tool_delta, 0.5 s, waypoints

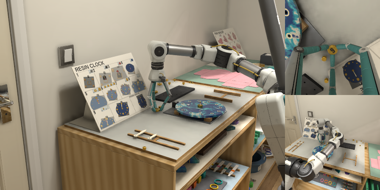R 71 558 1544, 0 100 0, -97 0 23, 24, tips 0 -18 199, 16 9 199, -16 9 199. Base. Camera 1418, 0 30 95, 100 0 0

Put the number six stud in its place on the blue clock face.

R501470426500500500485t500509498i487493496m513493496
